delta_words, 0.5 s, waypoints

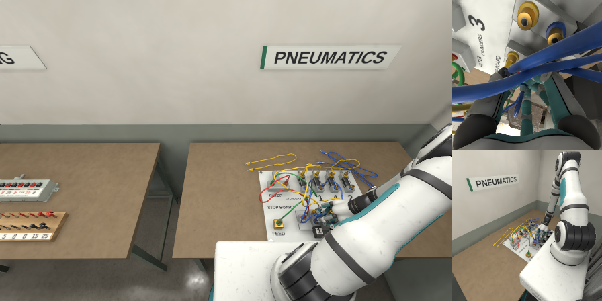R 430 841 303, -46 89 6, -43 -17 -89, 5, tips 0 -9 144, 6 -1 139, 3 8 143, -8 11 144, -11 -9 143. Base. Camera 933, 0 77 64, 100 0 0

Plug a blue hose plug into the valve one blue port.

R right 2 down 10 tipaway 0 open 36t500532471i468510465m477465455r526464456l538521457 B500500500
